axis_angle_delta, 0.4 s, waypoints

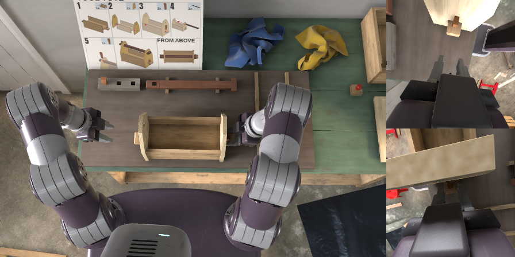R 354 -171 900, 1 42 -91, 100 -1 0, 34. L 356 233 922, -1 -41 -91, -100 0 1, 34. Base. Camera -7 -58 2192, 29 1 -96, 1 -100 -1

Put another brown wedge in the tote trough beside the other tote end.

right position: 0.0 -0.8 1.9; rotation: -0.63 0.58 0.52 0.1
left position: 0.0 0.0 0.0
base: 0.0 0.0 0.0
